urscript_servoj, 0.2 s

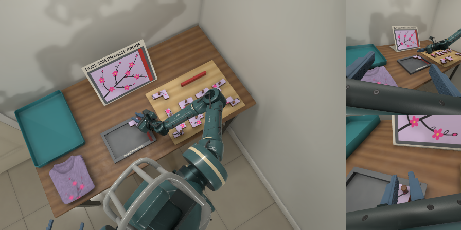R joints 67 54 -112 113 -16 -48 -77, 503 -188 80, 83 21 -51, 25 -97 1, 21. L joints -32 14 61 131 -59 84 -67, 261 327 287, 67 -74 -8, -74 -66 -11, 110. Torso joints 414. Base. Camera 37 -42 1349, 25 -23 -94, -67 -74 0
servoj([1.1644, 0.9360, -1.9484, 1.9688, -0.2716, -0.8400, -1.3448]) # right
rq_move(207) # right
servoj([-0.5604, 0.2485, 1.0597, 2.2867, -1.0222, 1.4663, -1.1660]) # left
rq_move(0) # left
set_torso([0.414])
set_base([0.000, 0.000, 0.0000])

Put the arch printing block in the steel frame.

servoj([1.1776, 1.0464, -1.9539, 2.0459, -0.2593, -0.8445, -1.3616]) # right
rq_move(202) # right
set_base([0.000, 0.000, -0.0002])
